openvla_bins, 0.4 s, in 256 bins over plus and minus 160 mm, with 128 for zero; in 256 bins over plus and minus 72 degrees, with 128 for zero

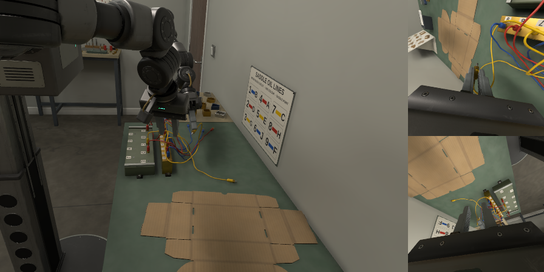R -95 -15 713, -1 64 77, -98 -14 10, 27. L -38 -33 1008, 18 95 -26, -16 29 94, 11. Base. Camera 1496, 9 -89 -44

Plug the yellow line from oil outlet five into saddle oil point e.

128 128 128 128 128 128 62 123 127 129 129 133 127 0 128 128 128
